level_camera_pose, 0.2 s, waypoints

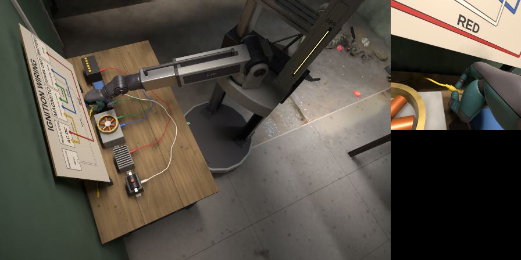R -362 1121 579, -22 94 -27, -97 -19 15, 0, tips 18 38 104, 19 56 103, 7 33 70, -8 29 64, -17 31 56. Base. Camera 2019, 13 91 40, 99 -14 0
R410780395478594473403481515000t500500500i500500500m500500500r500500500l500500500 B500500500

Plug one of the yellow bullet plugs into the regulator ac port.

R413777396476593473403480516000t500509493i501494497r500500499l500500501
